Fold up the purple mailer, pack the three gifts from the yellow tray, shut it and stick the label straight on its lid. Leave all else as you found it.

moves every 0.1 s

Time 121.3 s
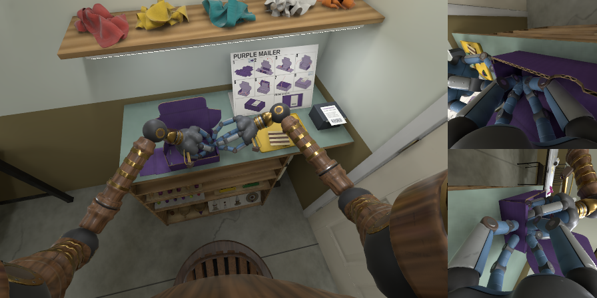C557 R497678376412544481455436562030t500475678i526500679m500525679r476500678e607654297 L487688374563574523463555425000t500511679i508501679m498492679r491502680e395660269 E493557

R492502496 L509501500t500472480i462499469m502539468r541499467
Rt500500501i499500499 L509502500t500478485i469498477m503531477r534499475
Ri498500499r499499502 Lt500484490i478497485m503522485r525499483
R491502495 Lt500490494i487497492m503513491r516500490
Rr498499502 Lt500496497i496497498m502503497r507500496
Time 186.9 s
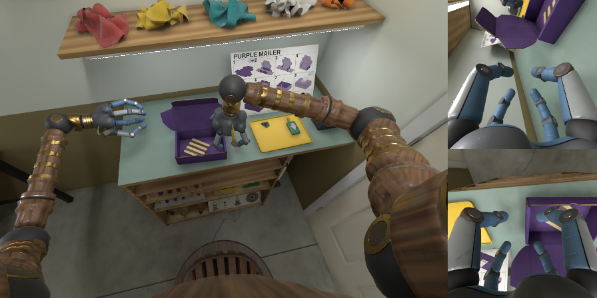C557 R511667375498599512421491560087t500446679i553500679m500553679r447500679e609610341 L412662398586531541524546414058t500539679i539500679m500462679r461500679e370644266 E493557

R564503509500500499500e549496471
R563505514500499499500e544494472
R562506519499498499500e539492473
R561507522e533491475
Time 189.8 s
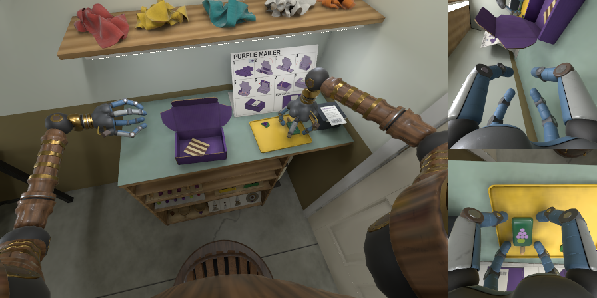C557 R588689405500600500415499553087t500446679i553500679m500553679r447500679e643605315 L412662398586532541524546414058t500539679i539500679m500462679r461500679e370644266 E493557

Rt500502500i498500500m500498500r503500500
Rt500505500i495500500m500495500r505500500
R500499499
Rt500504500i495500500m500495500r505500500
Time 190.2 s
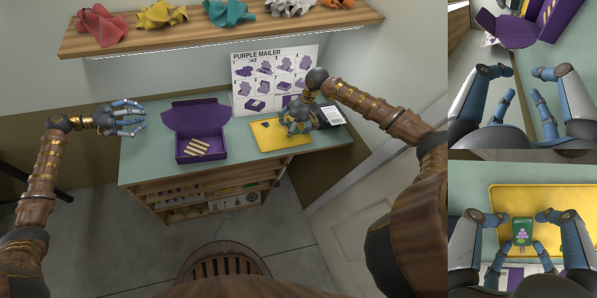C557 R588689405500600500415500553079t500451679i549500679m500550679r450500679e642605316 L412662398586532541524546414058t500539679i539500679m500462679r461500679e370644266 E493557

Rt500504500i495500500m500495500r505500500
Rt500504500m500495500r505500500
Rt500504500i495500500m500495500r505500500
Rt500504500i495500500m500499500r505500500
Rt500501499i498500499m500498499r502500499
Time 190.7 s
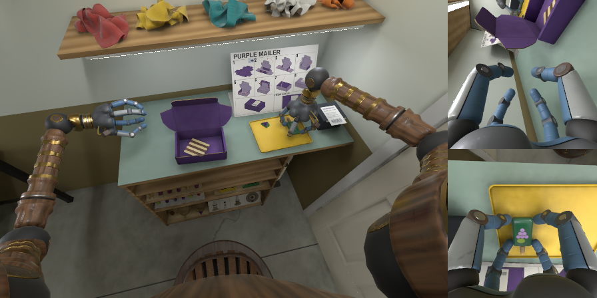C557 R588689405500600500415500553070t500456679i544500679m500545679r456500679e642605316 L412662398586532541524546414058t500539679i539500679m500462679r461500679e370644266 E493557

Rt500504499i494500498m500493498r506500498
Rt500506497i490499496m500488496r510500496
Rt500507497i489499496m499488496r511501496
Rm498491497
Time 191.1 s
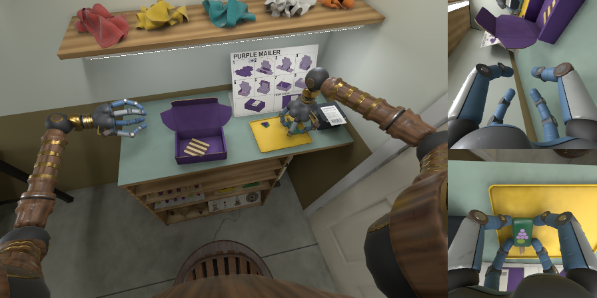C557 R588689405500600500415500553064t500458677i542502678m502541677r459498678e642605316 L412662398586532541524546414058t500539679i539500679m500462679r461500679e370644266 E493557

R500497499i491496497r509504497
R500496499m496493498e499495505
R500494499i491495497
R500491499
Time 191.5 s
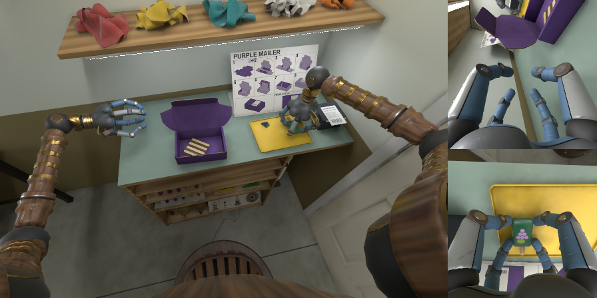C557 R588687405500600500415500553064t500458677i542502678m502541678r459498678e643603316 L412662398586532541524546414058t500539679i539500679m500462679r461500679e370644266 E493557

R500488499
R500487499i491495497m495493498r509505497
R500491499
hold
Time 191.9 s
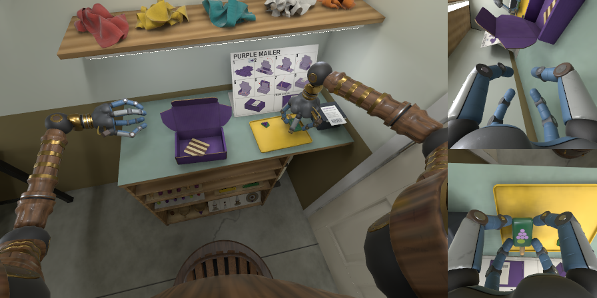C557 R588683405500600500415500553064t500458677i542502678m502541678r459498678e644601316 L412662398586532541524546414058t500539679i539500679m500462679r461500679e370644266 E493557

Ri491493497m494493497r509506497
hold
R497496497
R481482490501502500500
R464469483502505500500
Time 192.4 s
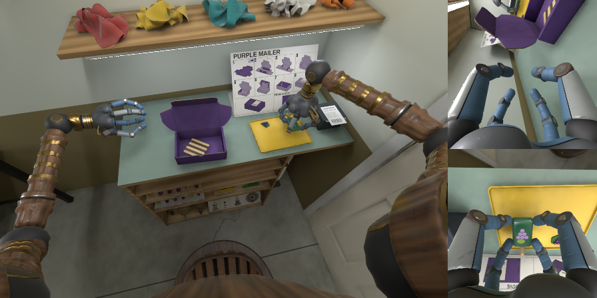C557 R582678402499600501416499555064t500457677i542501678m502541677r459498678e644601316 L412662398586532541524546414058t500539679i539500679m500462679r461500679e370644266 E493557

R452471478502514501500e494500508
R447480476502524502500t500506499i491492497m493493498r509507497e489508509
R446489475502530503500e483517510
R446493476502532503500
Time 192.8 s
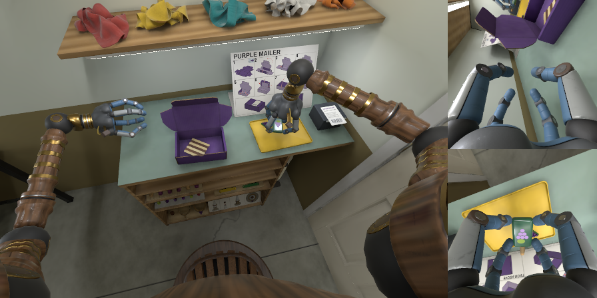C557 R560670392498600506442494581064t500457678i542501678m502541677r458499678e641604319 L412662398586532541524546414058t500539679i539500679m500462679r461500679e370644267 E493557

R446494475501533503500
R447494475501533503500
R447494475502533503500e469525513
R447494475502533503500e465524515
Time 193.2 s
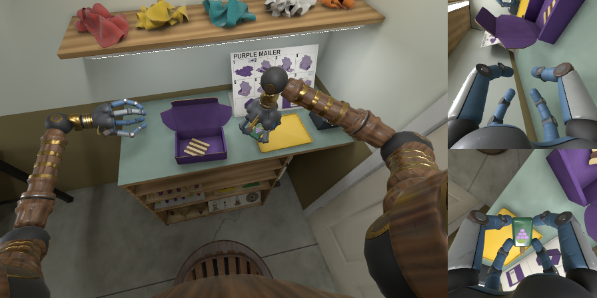C557 R536668382498600510490490599064t500457678i542501678m502541677r458499678e629616323 L412662398586532541524546414058t500539679i539500679m500462679r461500679e370644267 E493557

R445495477502532503500e459524517
R443496480501529503500e453521520
R441497486500524502500e455500530
R440499491500519502500e460472543
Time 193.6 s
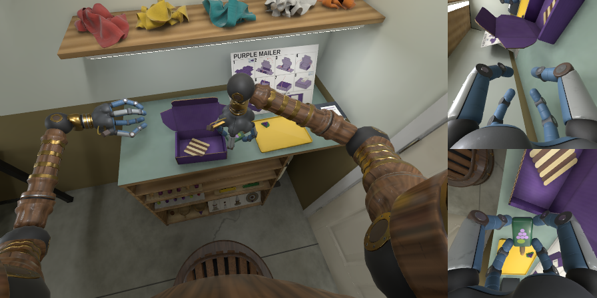C557 R511667375499599511531490595064t500457678i542501678m502541677r458499678e610622333 L412662398586532541524546414058t500539679i539500679m500462679r461500679e370644267 E493557

R440500495500515502500e459462545
R441500496499514502500e451480533
R440499497498513502500e444498521
R440500496499513503500e442504514
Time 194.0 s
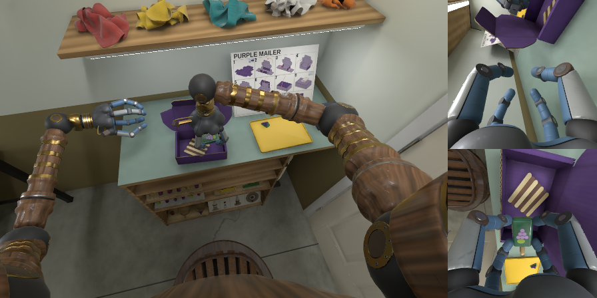C557 R484667373500600509550492586064t500457678i542501678m502541677r458499678e588613348 L413662398586532541524546414058t500539679i539500679m500462679r461500679e370644266 E493557

R447500496500512503500e449503509
R457500498500510502500e458501506
R474507501499506501500e473503502
R491517503497502501500e489506498
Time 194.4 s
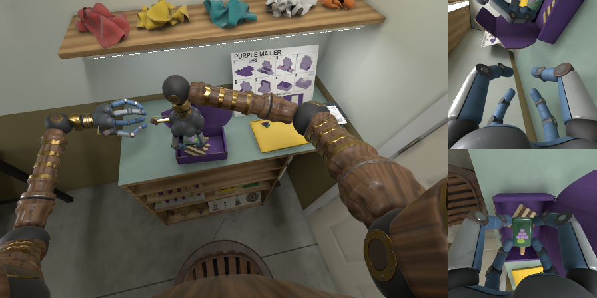C557 R468670373501600507561494579064t500457678i542501678m502541677r458499678e570614351 L413662398586531541524546414058t500539679i539500679m500462679r461500679e371644266 E493557

R501523504497500501500
R503524502497499501500
R502522500
R500520500499500500500
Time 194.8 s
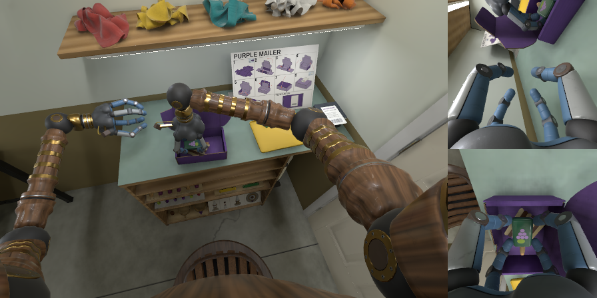C557 R468680374500600503561498579064t500457678i542501678m502541677r458499678e569618349 L413662398586532541524546414058t500539679i539500679m500462679r461500679e371644266 E493557

R501518500499500500500
R501514499499500500500e498503498
R502508499e499500500
Ri492496498m496493499r508504498
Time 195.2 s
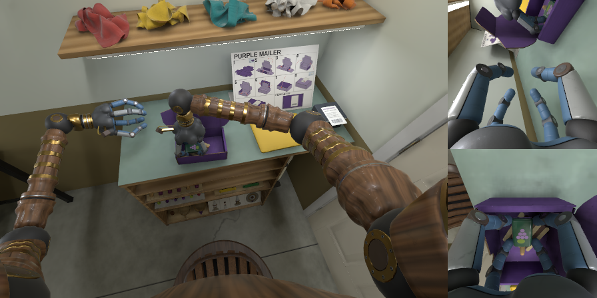C557 R468686374501600501561499579064t500457678i542501678m502541678r458499678e569620348 L413662398586531541524546414058t500539679i539500679m500462679r461500679e371644266 E493557

Rt500503499i496497499m497497499r504503499
Rt500499500i500499500m500500499r499500500
Ri501499500m500501500
Rt500498500i502499500m499502500r498501500
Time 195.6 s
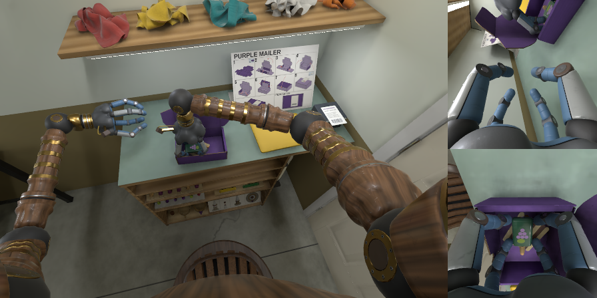C557 R468686374500600501561499579067t500456678i544502678m503542678r457498678e569621348 L413662398586531541524546414058t500539679i539500679m500462679r461500679e371644266 E493557

Rt500498500i502499500m499503500r498501500
Rt500496500i504499500m499504500r496501500
Rm499504500r496501500
Rm500502500r496500500
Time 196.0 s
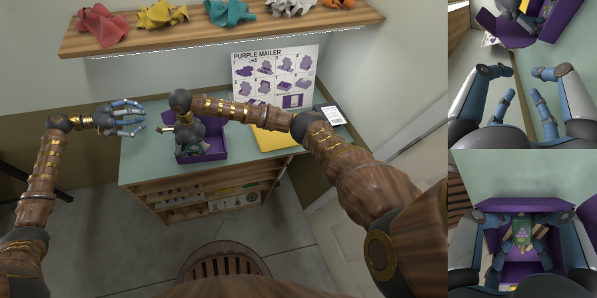C557 R468686374500600501561499579075t500452678i547501678m502547678r454499678e569620348 L413662398586531541524546414058t500539679i539500679m500462679r461500679e371644266 E493557

hold
Rr498500500
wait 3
Rr499499500
Ri500500499
R502499499
hold
hold
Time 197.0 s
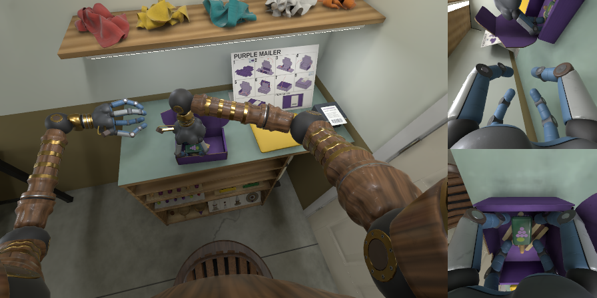C557 R468686374500600501561499579075t500452678i547501677m502547678r452499678e569620348 L413662398586531541524546414058t500539679i539500679m500462679r461500679e371644266 E493557

R501489500
R501478500
R501473499i501500501m499501500
R505473498500499500500t500502501i500499502m498500501r501501501e502488507
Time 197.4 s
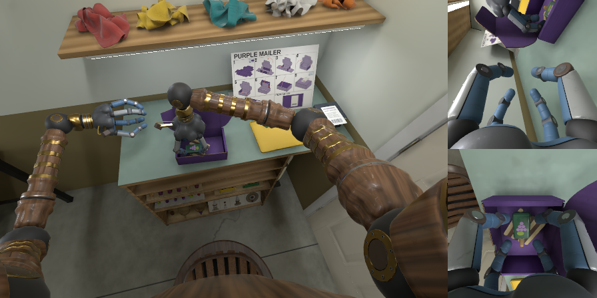C557 R468678374500600501561499579075t500452678i548501678m502547678r452499678e569618349 L413662398586531541524546414058t500539679i539500679m500462679r461500679e371644266 E493557

R522470498504492500500t500507500i494499501m498494501r507501501e522486506
R542470498508483500500m499494501e544485502
R559481499506475499500t500503499i494500499m500495499r505501499e558486496
R567493500503469497500t500501500i499500500m500499500r502501500e564485490
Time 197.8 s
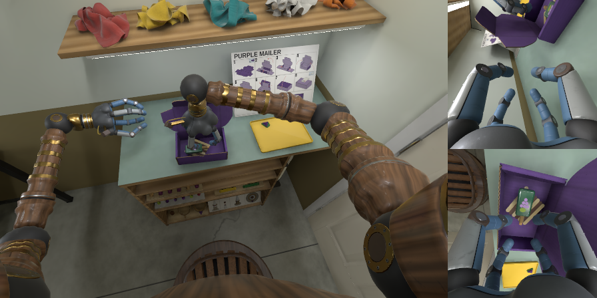C557 R484667374499599510541491591064t500458678i542500679m500542679r458500679e587612350 L413662398586531541524546414058t500539679i539500679m500462679r461500679e371644266 E493557

R570500502501466496500t500504500i496500500m500496500r504500500e565483485
R569501504501466496500t500503501e564480482
R567503509500466496500t500499500i499500500m500499500r501500500e560479479
R565505516500466496500t500503499i495500498m500495498r506500498e554477478
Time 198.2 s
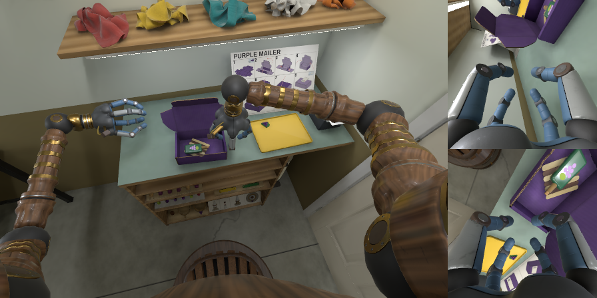C557 R513668376498599512489487599059t500460679i539500679m500539679r461500679e615604341 L412662398586531541524546414058t500539679i539500679m500462679r461500679e370644266 E493557

R561509527500468496500t500502500i498500500m500499500r501500500e543476481
R557512536500469496500t500503499i497500499m500497499r503500499e532478485
R553513541499469496500t500504499i494500498m500494498r506500498e524480489
R551513543500470497500t500500501i501500501m500501501r499500501e517481493
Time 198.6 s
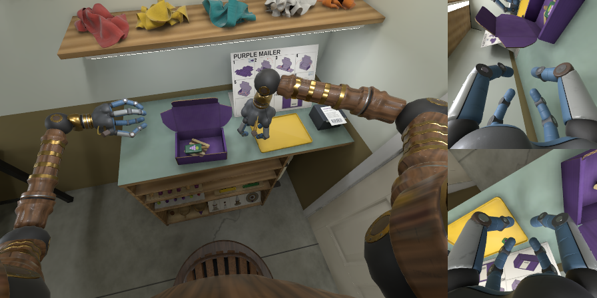C557 R538673391498599511443490582052t500463678i536500677m500535677r465500678e631594334 L412662398586532541524546414058t500539679i539500679m500462679r461500679e370644267 E493557

R549513542500471497500t500501500i499500500m500499500r501500500
R546511539501472497500t500498501i503500502m500504502r496500502
R530507524501482498500i502500501
R511502507
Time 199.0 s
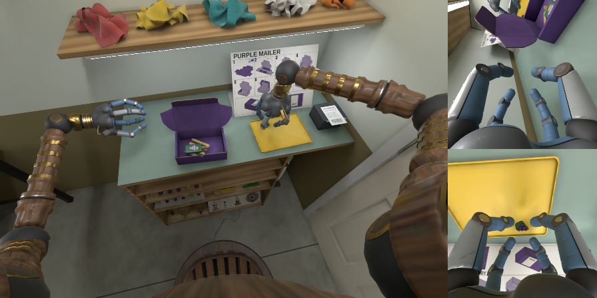C557 R556678407497599510417492555054t500463679i537500679m500537679r463500679e635589331 L412662398586532541524546414058t500539679i539500679m500462679r461500679e370644266 E493557

R500499499501499499500r499500500
hold
R499500499t500502500i498500500m500498500r503500500
R499508504498500500500t500502499i497500499m500496499r504500499
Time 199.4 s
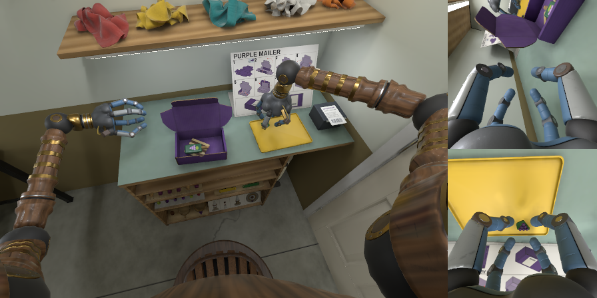C557 R557678407498599510416493554055t500463679i537500679m500537679r463500679e635589331 L412662398586532541524546414058t500539679i539500679m500462679r461500679e370644266 E493557

R498516509496500499500t500501500i499500500m500498500r501500500
R498518509496501499500t500502499i497500499m500497499r503500499
R498515505496500499500t500504499i493500498m500494498r506500498
R499513502497500499500t500499500i499500500m500499500r501500500e488504508
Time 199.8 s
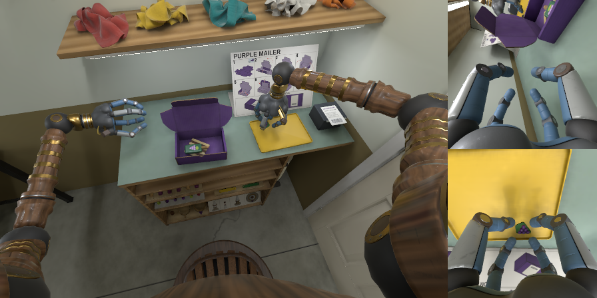C557 R556685410499600504416497555048t500466678i533500678m500533678r467500678e629593335 L412662398586532541524546414058t500539679i539500679m500462679r461500679e370644266 E493557

R500511500498500499500t500502500i497500499m500496499r504500499e490503507
R501507500t500502501i499500501m500499501r501500501e492503505
R500504500498500500500i498500501m500497501r502500501
R500502501t500503501i498500501m500498501r502500501
